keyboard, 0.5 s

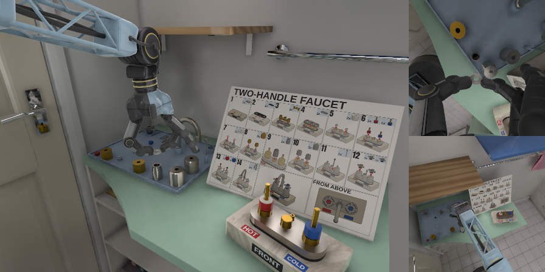R -133 316 616, 7 100 2, 93 -7 35, 17, tips 0 -22 158, 30 100 174, 0 18 160, -30 100 174. Camera 1250, 0 40 92, 100 1 0

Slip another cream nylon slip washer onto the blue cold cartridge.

> d85 r15 s75 k1 q6 j1 x15
